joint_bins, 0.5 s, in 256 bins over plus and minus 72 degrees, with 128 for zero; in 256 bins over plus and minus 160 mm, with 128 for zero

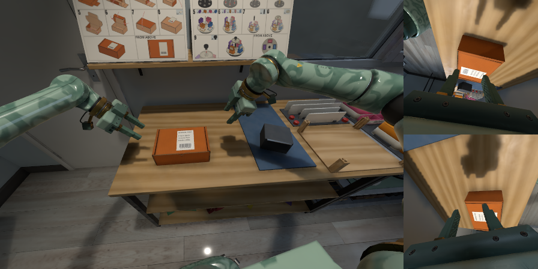R joints 104 56 -90 107 -117 81 125, 564 -227 205, 34 25 -91, -94 14 -31, 50. L joints 95 34 -85 71 145 -87 -42, 591 120 174, -10 -60 -79, 99 -16 -1, 50. Torso joints 255. Base. Head -14 46. Camera 180 -20 530, 67 -17 -72, -25 -97 0

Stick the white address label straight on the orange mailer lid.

done
